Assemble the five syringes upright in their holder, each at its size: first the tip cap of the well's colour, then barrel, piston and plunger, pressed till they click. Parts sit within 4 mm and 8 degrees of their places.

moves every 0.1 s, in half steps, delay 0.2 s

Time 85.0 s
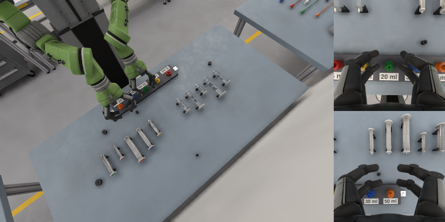C568 R444646307526591467421500438036t518472632i518523629m482522629r482477629e365602371 L462659344526591467421500439046t518531647i518469647m482469647r482531647e436602441

L502496499
L512492485
L525488468
L540480450
L553474437503500501500
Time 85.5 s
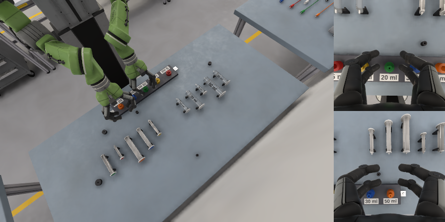C568 R444646307526591467421500438037t518474631i518526631m482526631r482474631e365602371 L463658343526591467421500439045t518531647i518469647m482469647r482531647e436602440

L566476436508500505500
R501500502 L577482441512500509500
R510504508 L586490452518500515500
R521510515 L590496464522500517500
R528528518 L592498470523500519500
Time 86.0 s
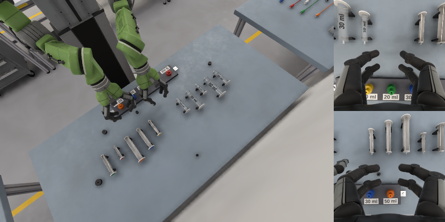C568 R444646307526591467421500438037t518474631i518526631m482526631r482474631e365602371 L478653327522593472421501439045t518531647i518469647m482469647r482531647e442600418

R528544518 L590498471523500519500
R525546518499502498500 L579498473519500516500
R521536515 L564496478516500511500
R513526513 L546496483511500507500
R507516512 L530494491508500505500
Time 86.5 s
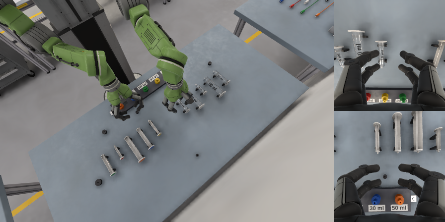C568 R450653310526591467421499438037t518474631i518526631m482526631r482474631e368604370 L500654319507599491421500439045t518531647i518469647m482469647r482531647e461587391

R504508507 L517496497504500502500
R502504503e503500498 L508496498501500502500e512500488
hold
hold
hold
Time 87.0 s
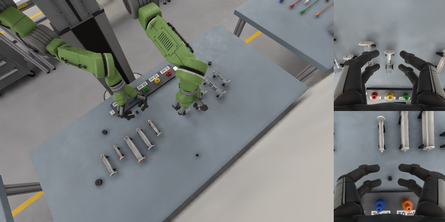C568 R453659313526590466421500439037t518474631i518526631m482526631r482474631e369605370 L510654316500600500421500439045t518531647i518469647m482469647r482531647e470579381

hold
hold
R498516501t500504500i500496500m500495500r500504500 L499516503t500495500i500505500m500505500r500495500
R498534501t500505500i500495500r500505500 L499534503500498500500i500506500
R498538501i500495500m500495500r500505500 L500538500t500495500i500506500m500505500r500494500
R497532499500498500500t500503500i500495500m500495500r500505500 L500530500t500495500i500506500m500505500r500494500
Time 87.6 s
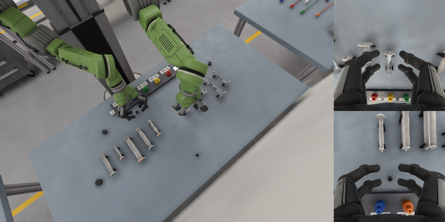C568 R453660313526590466421500439035t518475631i518526631m482525631r482475631e369605370 L510655316500600500421500439043t518529647i518470647m482470647r482530647e470580381

R498520501500498500500i500495500m500495500r500505500 L498520501t500495500i500506500m500505500r500494500
R497510502t500502500i500495500m500495500r500505500 L498510504t500495500i500506500m500505500r500494500
Rt500503500i500495500m500495500r500505500 Lt500495500i500506500m500505500r500494500
Rt500504500i500495500m500495500r500505500 L498500504t500495500i500506500m500505500r500494500
Rt500504500i500495500m500495500r500505500 Lt500495500i500506500m500506500r500494500
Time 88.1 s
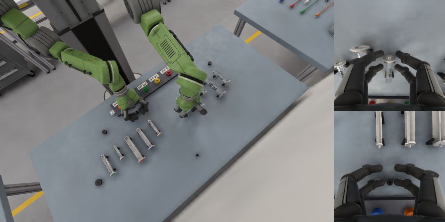C568 R453668312526591466421500438021t518480631i518517631m482517631r482483631e369607370 L510663316500600500421500438023t518520647i518481647m482479647r482520647e471582380

Rt500504500i500495500m500495500r500505500 Lt500495500i500506500m500506500r500494500
Rt500504500i500495500m500500499r500500499 Lt500495500i500506500m500506500r500499500
Rt500504500i500495500m500500499r500499499 Lt500495500i500506499m500501499
Rt500504500i500495500 Lt500495500i500506499m500500499
Rt500504500i500495500 Lt500495500i500506500r500499499
